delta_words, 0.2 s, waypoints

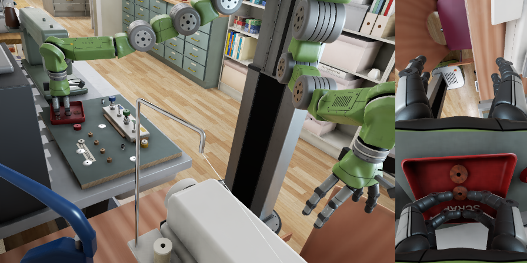R -464 597 1016, 0 100 0, 37 0 -93, 22, tips 18 -21 131, 18 18 131, -18 9 127, -18 -8 127. L 366 443 458, 0 100 0, -93 0 -38, 126, tips 18 74 147, 18 -74 147, -18 -74 147, -18 74 147. Base. Camera 625, 6 52 85, 99 -12 0

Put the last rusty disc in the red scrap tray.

R right 0 open 9t500495500i500506500m500509502r500490502 L right 0 B500500500
